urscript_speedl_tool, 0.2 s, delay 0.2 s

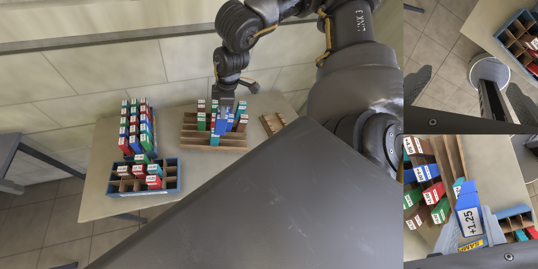R 78 446 389, 1 100 1, -3 1 -100, 31. L -487 382 56, 0 100 0, 82 0 57, 110. Base. Head -35 57. Camera 1618, 0 84 54, 100 0 0

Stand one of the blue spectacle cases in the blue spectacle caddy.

speedl(in_tool([-0.254, 0.069, -0.038, 0.03, 0.03, -0.06]), a=5) # right
rq_move(196) # right
speedl(in_tool([0.000, 0.000, 0.000, 0.00, 0.00, 0.00]), a=5) # left
rq_move(0) # left
set_base([0.000, 0.000, 0.00])
set_head([0.00, 0.00])
